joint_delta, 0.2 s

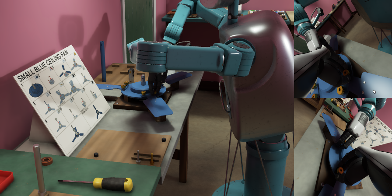R joints 138 41 -120 132 75 -37 39, 465 -66 76, 0 -1 -100, 50 87 -1, 18, tips 14 30 124, 24 63 125, 6 62 125. L joints 122 39 -104 113 119 -50 -40, 467 54 76, 0 0 -100, 21 98 0, 18, tips 16 -30 124, 24 -63 125, 6 -63 125. Torso joints 96. Base. Camera 146 1512 616, 22 -91 -36, -97 -23 -2

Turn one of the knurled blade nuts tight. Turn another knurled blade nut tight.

R486504499438729544142501t500500501i500500500m501503500 L578512412571393615738499t500499500i500500500m500500500 B500500500
